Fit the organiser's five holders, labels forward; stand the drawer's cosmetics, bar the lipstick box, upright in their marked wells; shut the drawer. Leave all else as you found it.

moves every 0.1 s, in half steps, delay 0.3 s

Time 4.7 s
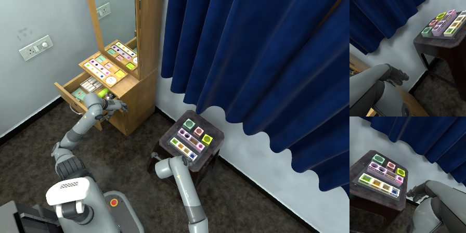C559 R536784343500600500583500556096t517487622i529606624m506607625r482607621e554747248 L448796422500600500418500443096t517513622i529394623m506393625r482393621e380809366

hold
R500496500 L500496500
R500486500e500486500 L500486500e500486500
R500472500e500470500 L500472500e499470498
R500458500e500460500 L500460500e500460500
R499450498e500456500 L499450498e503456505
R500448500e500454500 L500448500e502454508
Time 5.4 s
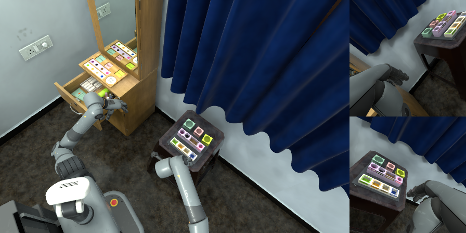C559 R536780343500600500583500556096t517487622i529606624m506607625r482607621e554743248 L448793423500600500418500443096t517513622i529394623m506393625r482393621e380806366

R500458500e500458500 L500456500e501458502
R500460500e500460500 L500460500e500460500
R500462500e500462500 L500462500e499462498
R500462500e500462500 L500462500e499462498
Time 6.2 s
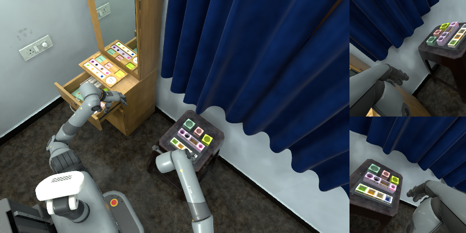C559 R536762343500600500583500556096t517487622i529606624m506607625r482607621e554727248 L448775422500600500418500443096t517513622i529394623m506393625r482393621e380790367

R499460498e500460500 L499460498e499460498
R500468500e500462500 L499468498e499464494
R500480500e500474500 L500480500e498474492
R500494500
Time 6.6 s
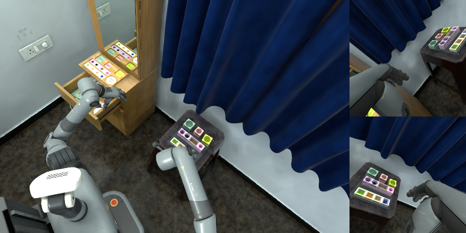C559 R536753343500600500583500556096t517487622i529606624m506607625r482607621e554718248 L448766423500600500418500443096t517513622i529394623m506393625r482393621e380781367

hold
hold
L500498500
hold
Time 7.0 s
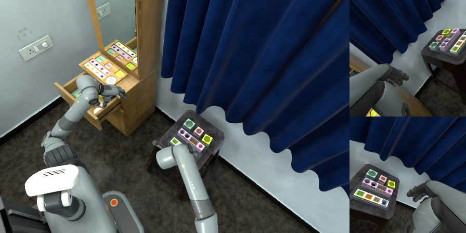C559 R536750343500600500583500556096t517487622i529606623m506607625r482607621e554713248 L448762422500600500418500443096t517513622i529394623m506393625r482393621e380775366

hold
Lr500505501
Lr502527499
Lr505559479
Lr504560453
Lr502538449
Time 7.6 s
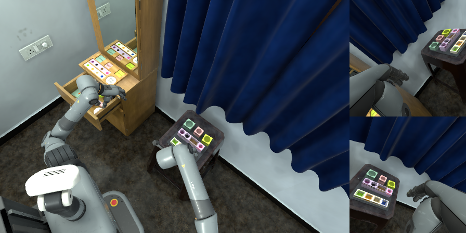C559 R536750343500600500583500556096t517487622i529606623m506607625r482607621e554713248 L448762422500600500418500443096t517513622i529394623m506393625r482396622e380775366

hold
hold
Lr500499496
R504500494500502500500 L505500497t500496501i500504501m500504500
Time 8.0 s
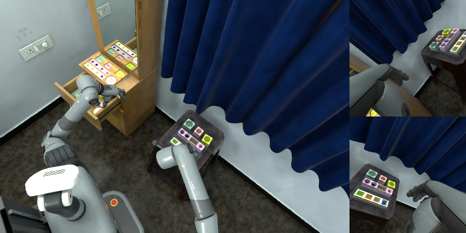C559 R536750343500600500583500556096t517487622i529606623m506607625r482607621e554713248 L448762422500600500418500443096t517513622i529394623m506393625r487460581e380775366

R513506476500506500500 L521502488500504500500t500490502i499509501m500510500
R522512458500508500500 L538504477501508497500t500489502i499511501m500512500r500500499
R527520447500508500500 L549508467501512497500t500489501i499512500m500512500
R529526441 L553510458501514497500t500489500i499512500m500512500
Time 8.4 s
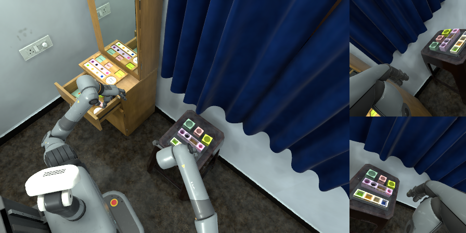C559 R536750343500600500583500555096t517487622i529606624m506607625r482607621e554713248 L448762422500600500418500443096t517512622i529395624m506394625r487460568e380775366

R528528439500504500500 L557512457500514496500t500491500i499511500m500512500
R526528440 L556512455500514496500t500490500i500505500m500505500
R525530441500502500500 L554514456501514497500t500496500i500504500m500505500
R525530441500502500500 L554514456501512497500t500497500m500503500
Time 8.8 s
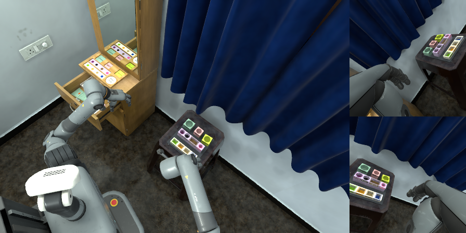C559 R543755330500600500586500551096t517487622i529606623m506607625r482607621e554715232 L460764415502600500413501451069t517496624i527412625m506411625r487460567e383776367

R524530439498504501500 L554514456500512496500t500498500
R524530439 L554512456500512496500t500495500i500503500m500503500
R524532439500502500500 L554514456500512496500t500501500i500501500m500501500e524510504
R524532439 L554514456501512497500t500498500i500502500m500502500e544526494
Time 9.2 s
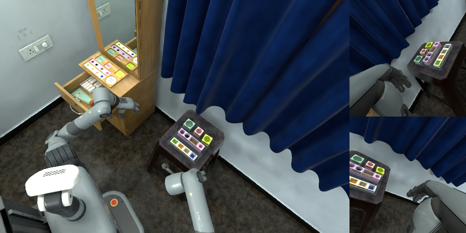C559 R548761319501600500587499549096t517487622i529606623m506607625r482607621e552715220 L471767406503600500409503459057t517491624i527417625m506416625r487460567e385777367

R522532440500502500500 L554514456501512497500t500501500i500499500m500499500e550530489
R522532440 L554514456500512496500e538518495
R519532439500502500500 L553514454500512496500i500499500m500499500e528508502
R519530439500504500500 L553514454501512497500
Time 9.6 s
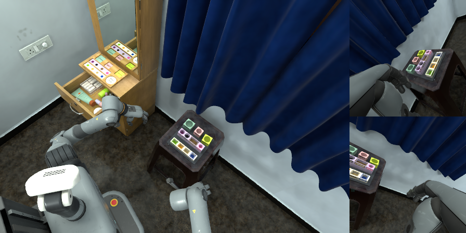C559 R553768306500600500588500548096t517487622i529606623m506607625r482607621e546713205 L483770396506600500405506468054t517489624i527419625m506419625r487460567e391780368

R519530439 L554512456501512497500
R521532438 L552514457500512496500
R518532438500502500500 L553514454500512496500
R517532438 L553512454500512496500
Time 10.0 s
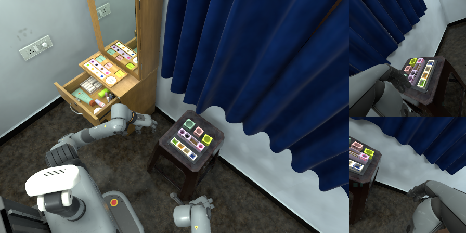C559 R557775293500600500589499546096t517487622i529606623m506607625r482607621e537709193 L495773386508600500403508477054t517489624i527418625m506418625r487460567e398782368

R517532438500502500500 L553514454500514496500
R518532438500504500500 L553514454501514497500
R518534438 L554512456501514497500
R517532438498502501500 L554512456500514496500
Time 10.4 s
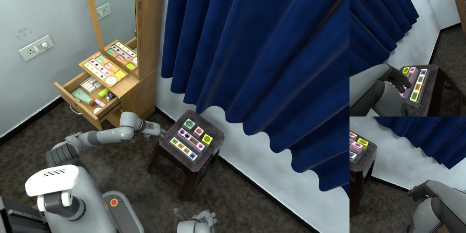C559 R562782279500600500589499545096t517487622i529606623m506607625r482607621e527702185 L507776376510599500402510486054t517489624i527418625m506418625r487460567e405783370

R515532439 L553512454500516496500
R515532439500502500500 L551512455500518496500
R514532437 L551512455499522494500e539504492
R513532436500504500500 L544510458501522493500
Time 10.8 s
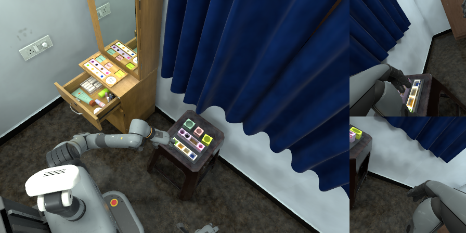C559 R566789266500600500590500544096t517487622i529606623m506607625r482607621e519697182 L519780366512599499401512497054t517489624i527418625m506418625r487460567e414783370

R514532437 L530504470502518495500
R512532438500502500500 L514500484500514496500
R509532437500504500500
R507530437
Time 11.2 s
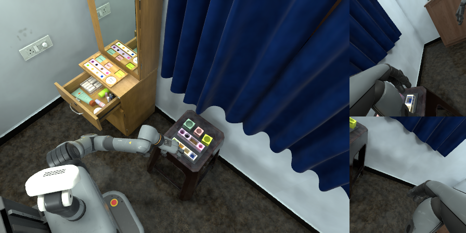C559 R569797250500600500591500542096t517487622i529606623m506607625r482607621e514692180 L530782356516599498402516514054t517489624i527418625m506418625r487460567e423784370

R506530435500504500500
R501530435
R497528435500504500500
R492520444498506501500
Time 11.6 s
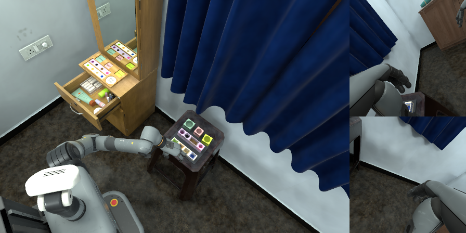C559 R571804237500600501592500540096t517487622i529606623m506607625r482607621e512691180 L532782354517598497403517518054t517489624i527418625m506418625r487460567e423783370

R488504466498508501500 L500500500
R486494485500508500500
R491494495500506500500
hold
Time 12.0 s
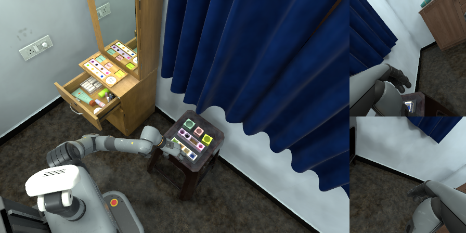C559 R571810224500600500593500536096t517487622i529606623m506607625r482607621e510690180 L532782354517598497403518518054t517489624i527418625m506418625r487460567e423783370

hold
hold
B500500504
B501500511
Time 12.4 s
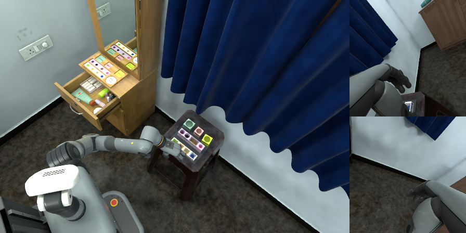C559 R569809223500600500594500533096t517487622i529606623m506607625r482607621e509689180 L532782354517598497403518518054t517489624i527418625m506418625r487460567e423783370

B502500522
R501500502 B502500532
L499500503 B502500541
R499500503 B503500548
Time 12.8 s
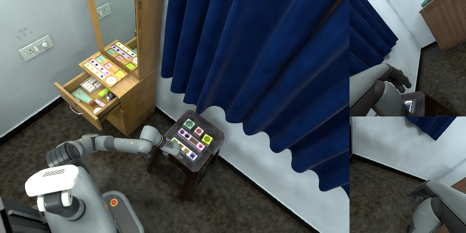C559 R570809225500600500594500535096t517487622i529606623m506607625r482607621e512689182 L530782356517598497403518516054t517489624i527418625m506418625r487460567e421783370

B504500555
B504500561
L499500503 B504500567
B505500572
